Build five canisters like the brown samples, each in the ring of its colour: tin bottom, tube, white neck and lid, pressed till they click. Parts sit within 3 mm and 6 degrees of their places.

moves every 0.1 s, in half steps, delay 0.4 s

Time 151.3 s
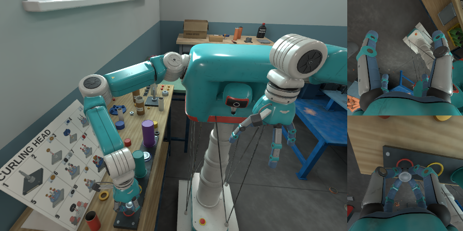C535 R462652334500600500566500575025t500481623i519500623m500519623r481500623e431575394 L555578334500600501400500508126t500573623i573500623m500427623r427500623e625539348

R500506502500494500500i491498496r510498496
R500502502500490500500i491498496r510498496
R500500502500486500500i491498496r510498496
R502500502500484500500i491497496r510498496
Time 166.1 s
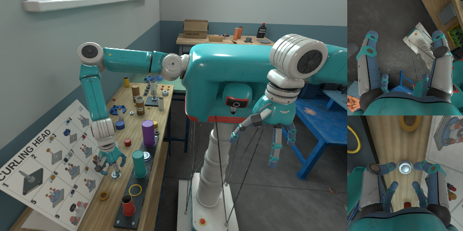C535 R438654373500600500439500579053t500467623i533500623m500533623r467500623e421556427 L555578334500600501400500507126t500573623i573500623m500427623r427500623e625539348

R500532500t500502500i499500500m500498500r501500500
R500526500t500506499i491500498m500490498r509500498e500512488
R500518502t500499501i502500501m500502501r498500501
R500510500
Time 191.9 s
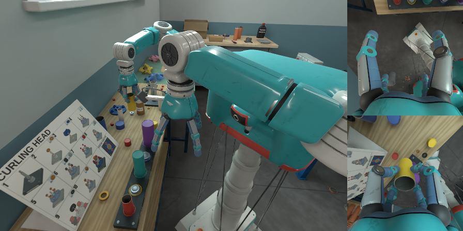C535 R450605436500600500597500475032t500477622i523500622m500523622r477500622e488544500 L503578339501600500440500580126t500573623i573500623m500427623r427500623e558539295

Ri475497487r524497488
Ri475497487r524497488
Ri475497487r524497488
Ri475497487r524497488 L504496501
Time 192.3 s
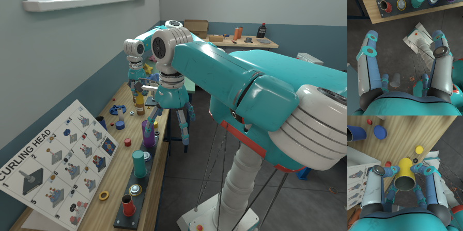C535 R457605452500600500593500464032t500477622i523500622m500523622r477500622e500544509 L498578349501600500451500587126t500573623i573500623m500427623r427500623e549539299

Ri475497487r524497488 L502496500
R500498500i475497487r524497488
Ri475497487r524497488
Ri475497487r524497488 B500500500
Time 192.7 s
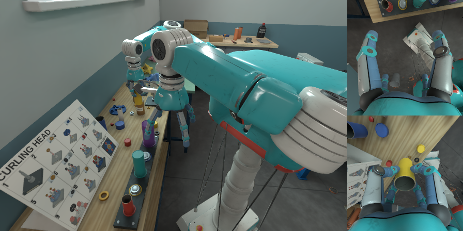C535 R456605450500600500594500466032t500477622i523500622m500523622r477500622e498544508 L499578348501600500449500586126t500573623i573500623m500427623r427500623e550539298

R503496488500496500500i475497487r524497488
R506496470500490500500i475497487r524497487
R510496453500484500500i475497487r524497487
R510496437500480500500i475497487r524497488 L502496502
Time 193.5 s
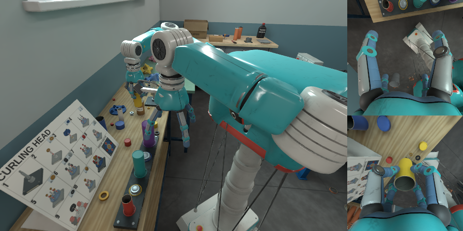C535 R456605445500600500596500471032t500477622i523500622m500523622r477500622e493547505 L499578347501600500449500586126t500573623i573500623m500427623r427500623e550539298

R516496393500466500500i475497487r524497488
R514496391500468500500i475497487r524497488 L504498501
R512498391500468500500i475497487r524497488e465510397
R512498391500466500500i475497487r524497488
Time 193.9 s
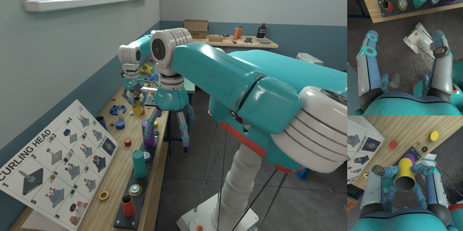C535 R458605426500600500600500490032t500477622i523500622m500523622r477500622e481554492 L498578348501600500449500586126t500573623i573500623m500427623r427500623e550539298

R514496393500466502500i475497487r524497488
R516496393500466502500i475497487r524497488
R513500395498468500500i475497487r524497488
R513506395498468500500i475497487r524497488
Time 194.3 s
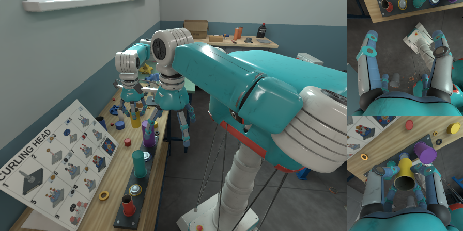C535 R460605399500600500598500518032t500477622i523500622m500523622r477500622e471558470 L499578348501600500449500586126t500573623i573500623m500427623r427500623e550539298

R512524403500470502500i475497487r524497488
R511548415500474502500i475497487r524497488
R508574435498480500500i475497487r524497488
R506590454498486500500i475497487r524497488
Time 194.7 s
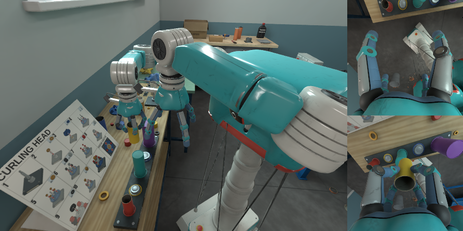C535 R463605376500600500591500542032t500477622i523500622m500523622r477500622e468560447 L499578348501600500449500586126t500573623i573500623m500427623r427500623e550539298

R503590474498492500500i475497487r524497488
R503578488500496502500i475497487r524497488
R503560494500498502500i475497487r524497488
R502544498i475497487r524497488
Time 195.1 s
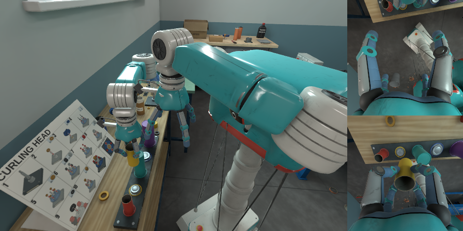C535 R464613358500600500581500558032t500477622i523500622m500523622r477500622e471565428 L499578348501600500449500586126t500573623i573500623m500427623r427500623e550539298

R502528500i475497487r524497488
R502518502i475497487r524497488
R502508500i475497487r524497488
R502502500i475497487r524497488
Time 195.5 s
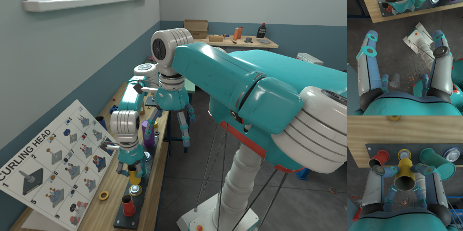C535 R465634353500600500578500563032t500477622i523500622m500523622r477500622e473574424 L499578348501600500449500586126t500573623i573500623m500427623r427500623e550539298

Ri475497487r524497488
Ri475497487r524497488
Ri475497487r524497488
Ri475497487r524497488
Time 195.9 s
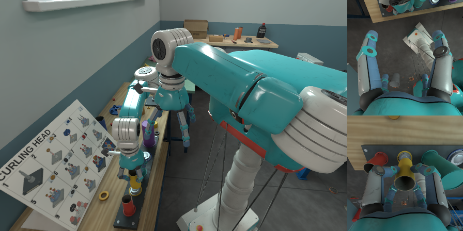C535 R465639353500600500578500563032t500477622i523500622m500523622r477500622e474577424 L499578348501600500449500586126t500573623i573500623m500427623r427500623e550539298

R500498502i475497487r524497488
R496504501498500498500i475497487r524497488
R490510501496500498500i475497487m501475487r524496488
R492514501i475496487m501475487r524496488
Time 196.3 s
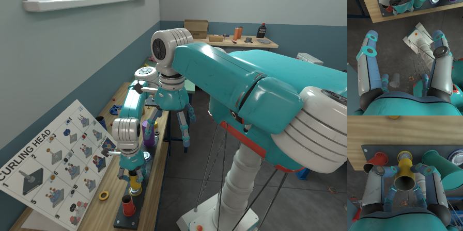C535 R465639353500600500578500563032t500477622i523500622m500523622r477500622e474577424 L499578348501600500449500586126t500573623i573500623m500427623r427500623e550539298

R496516501i475496487m501475487r524496488
R500514500i475496487m501475487r524496488
R502512500i475496487m501475487r524496488
R502510502i475496487m501475487r524496488
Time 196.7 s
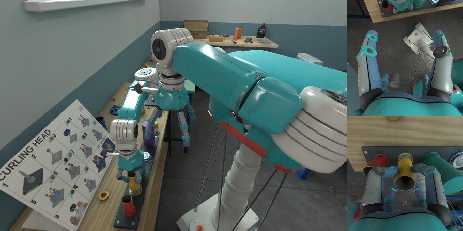C535 R463641353501600499578500563032t500477622i523500622m500523622r477500622e474578424 L499578348501600500449500586126t500573623i573500623m500427623r427500623e550539298

R502508502i475496487m501475487r524496488
R502506500i475496487m501475487r524496488
R502504500i475496487m501475487r524496488
R502504502i475496487m501475487r524496488
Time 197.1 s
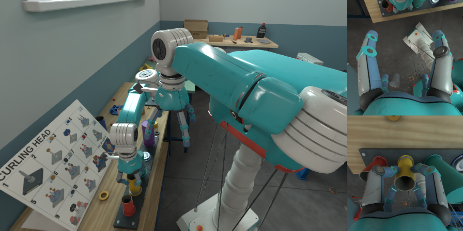C535 R463644353501600499578500563032t500477622i523500622m500523622r477500622e474580424 L499578348501600500449500586126t500573623i573500623m500427623r427500623e550539298

R502506502i475496487r524496488
Ri475496487m501476487r524496488
Ri475496487m501476487r524496488
Ri475496487m501476487r524496488
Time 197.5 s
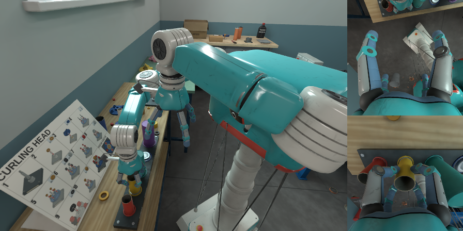C535 R463646353501600498578500563032t500477622i523500622m500523622r477500622e475580424 L499578348501600500449500586126t500573623i573500623m500427623r427500623e550539298

Ri475496487m501476487r524496488
R502504502i475496487r524496488
R502498502i475496487m501476488r524496488
R502490502i475496487m501476488r524496488
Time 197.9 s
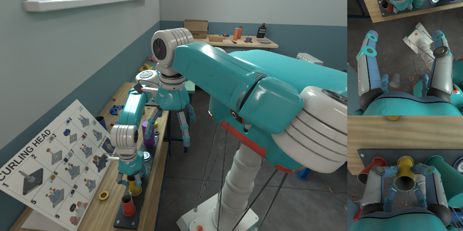C535 R463646353501600498578500563032t500477622i523500622m500523622r477500622e475581424 L499578348501600500449500586126t500573623i573500623m500427623r427500623e550539298

R502488500500508500500i475496487m501476488r524496488
R502486500500518500500i475496487m501476487r524496488
R502492502500522500500i475496487m501476487r524496488
R502496502500520500500i475496487m501476487r524496488
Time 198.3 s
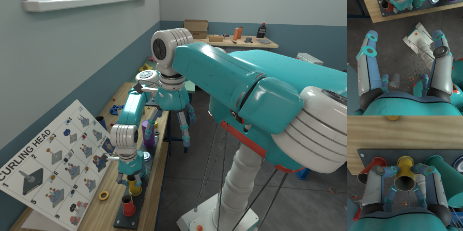C535 R463645353501600499578500563032t500477622i523500622m500523622r477500622e475580424 L499578348501600500449500586126t500573623i573500623m500427623r427500623e550539298

R502502500500512500500i475496487m501476487r524496488
R502506500i475496487m501476487r524496488
R502508502i475496487m501476487r524496488
R502506502i475496487m501476487r524496488
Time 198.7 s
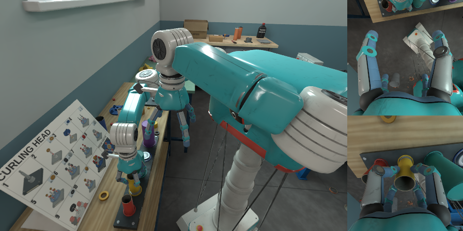C535 R463644353501600498584500555033t500477622i523500622m500523622r477500622e474580424 L499578348501600500449500586126t500573623i573500623m500427623r427500623e550539298

R502504500i475496487m501476487r524496488
R502502500i475496487m501476487r524496488
Rt500518491i475496487m501476487r524496488
Ri475496487m501476487r524496488
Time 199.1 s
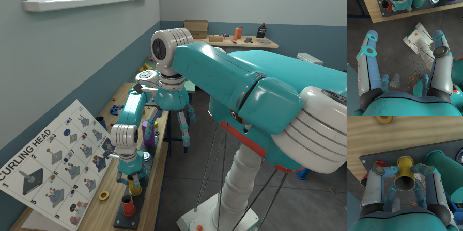C535 R463646353501600499587500550033t500477622i523500622m500523622r477500622e475581424 L499578348501600500449500586126t500573623i573500623m500427623r427500623e550539298

Ri475496487m501476487r524496488
Ri475496487m501476487r524496488
R500498500i475496487m501476487r524496488
R500504500i475496487m501476487r524496488
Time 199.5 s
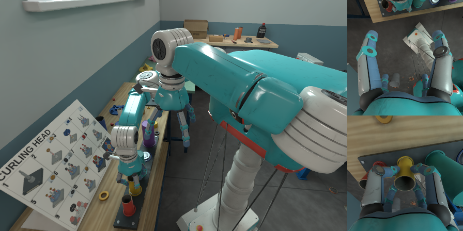C535 R463647353501600499587500550032t500477622i523500622m500523622r477500622e475581424 L499578348501600500449500586126t500573623i573500623m500427623r427500623e550539298

R502514500i475496487m501476487r524496488
R502518500i475496487m501476487r524496488
R502524502i475496487m501476488r524496488
R502528502t500517492i475496488m501476488r524496488
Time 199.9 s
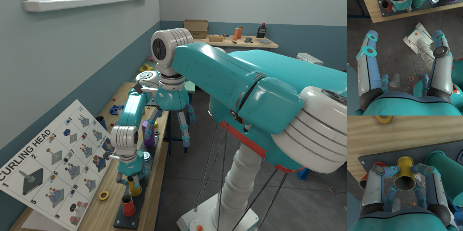C535 R463647353501600498587500550032t500477622i523500622m500523622r477500622e475581424 L499578348501600500449500586126t500573623i573500623m500427623r427500623e550539298

R502532502t500516493i475500487m500475487
hold
hold
hold
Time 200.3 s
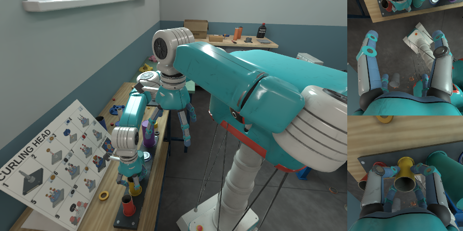C535 R463648353500600498587501550032t500477621i523500622m500523622r477500622e475582423 L499578348501600500449500586126t500573623i573500623m500427623r427500623e550539298

R502514502500500498500t500510496i484500494m500484494r515500494
R502502500t500502499i497500499m500497499r503500499
R500500500500500500500t500499500i501500500m500501500r499500500
R502498500t500498500i502500500m500502500r498500500
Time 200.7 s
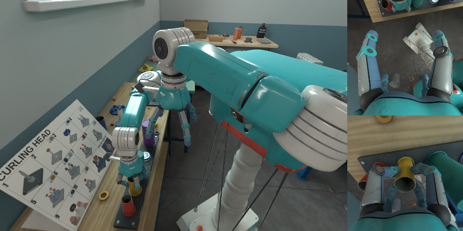C535 R463648353500600498587501550032t500477621i524500622m500523622r478500621e475582423 L499578348500600500449500586126t500573623i573500623m500427623r427500623e550539298

Rt500497500i503500500m500502500r497500500
Rt500494500i506500500m500506500r494500500
Rt500490501i509500501m500510501r490500501
Rt500492501
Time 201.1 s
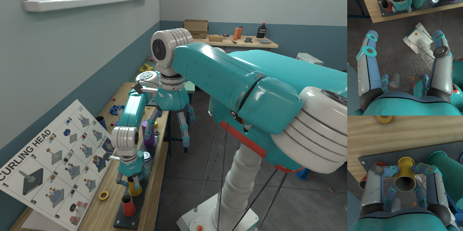C535 R463648353500600497587501550036t500475622i525500622m500525622r475500622e475582424 L499578348501600500449500586126t500573623i573500623m500427623r427500623e550539298

hold
Ri503500500
R502492502t500499500
R502486502i501500500r499500500
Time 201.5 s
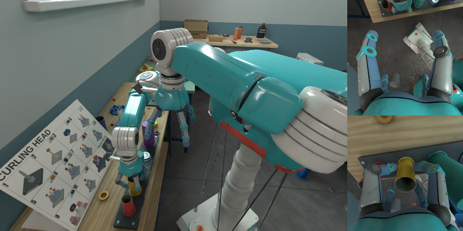C535 R463648353500600498587501550048t500469622i531500622m500530622r470500622e475582424 L499578348501600500449500586126t500573623i573500623m500427623r427500623e550539298

R500472500
R500458500
R502440502
R503428510
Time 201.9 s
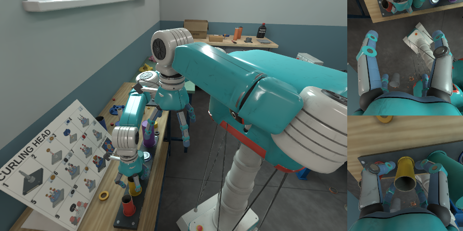C535 R463647353500600498587501550058t500464623i536500623m500536623r465500623e475582424 L499578348501600500449500586126t500573623i573500623m500427623r427500623e550539298

R504420531500508500500
R507422557500516500500
R510436582500522498500
R510456596502526498500
